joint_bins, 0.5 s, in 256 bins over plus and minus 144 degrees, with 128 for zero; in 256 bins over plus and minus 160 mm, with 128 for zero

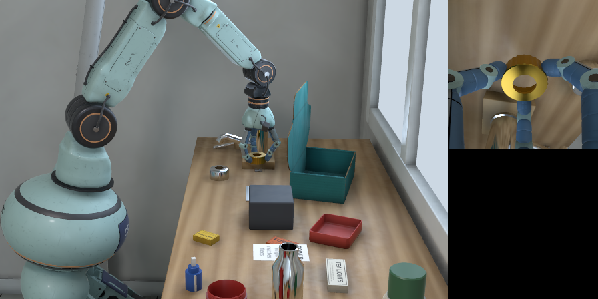R joints -19 17 108 -4 45 -136, 415 149 74, 0 1 -100, -93 37 1, 43, tips 0 -29 145, 27 15 145, -24 15 145. Torso joints 184. Base. Camera 225 -1808 749, 5 95 -32, 100 -5 0

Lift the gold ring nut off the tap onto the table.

129 133 130 128 122 136 50 128 114 138 143 137 146 113 136 145 128 128 128 128
